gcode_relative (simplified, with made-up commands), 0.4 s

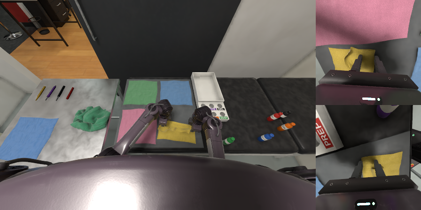R 394 -228 20, 0 0 -100, -98 18 0, 34. L 431 -34 20, 0 0 -100, 99 -17 0, 36. Base. Camera 122 0 748, 52 1 -85, 1 -100 0

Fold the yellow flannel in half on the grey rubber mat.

T1 G91 G1 X-0.3 Y0.5 Z-2.5 A-0.2 B0.0 C0.0 S33.6
T2 G91 G1 X-0.4 Y0.2 Z-2.7
